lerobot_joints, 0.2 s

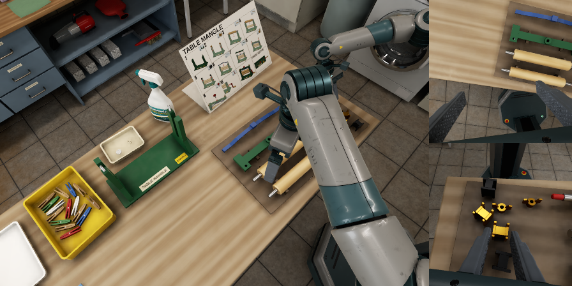R joints 98 45 -111 82 -53 93 -124, 553 -305 47, -51 24 -83, 42 91 0, 36. L joints 128 25 -108 76 123 -98 48, 640 167 361, 0 0 -100, 0 -100 0, 128. Torso joints 662. Base. Camera 610 511 994, 27 -41 -87, -87 -49 -4
{"right_j1.pos": 97.5, "right_j2.pos": 45.3, "right_j3.pos": -111.4, "right_j4.pos": 81.7, "right_j5.pos": -53.5, "right_j6.pos": 93.4, "right_j7.pos": -123.5, "right_grip.pos": 28, "left_j1.pos": 128.4, "left_j2.pos": 25.2, "left_j3.pos": -108.2, "left_j4.pos": 76.1, "left_j5.pos": 123.2, "left_j6.pos": -98.0, "left_j7.pos": 47.7, "left_grip.pos": 100, "t1.pos": 661.9, "forward.pos": 0.0, "left.pos": 0.0, "turn_left.pos": 0.0}

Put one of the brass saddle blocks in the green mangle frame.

{"right_j1.pos": 96.4, "right_j2.pos": 45.8, "right_j3.pos": -111.4, "right_j4.pos": 83.7, "right_j5.pos": -54.2, "right_j6.pos": 91.5, "right_j7.pos": -122.7, "right_grip.pos": 28, "left_j1.pos": 128.3, "left_j2.pos": 25.2, "left_j3.pos": -108.2, "left_j4.pos": 76.1, "left_j5.pos": 123.2, "left_j6.pos": -98.0, "left_j7.pos": 47.7, "left_grip.pos": 100, "t1.pos": 661.9, "forward.pos": 0.0, "left.pos": 0.0, "turn_left.pos": 0.0}
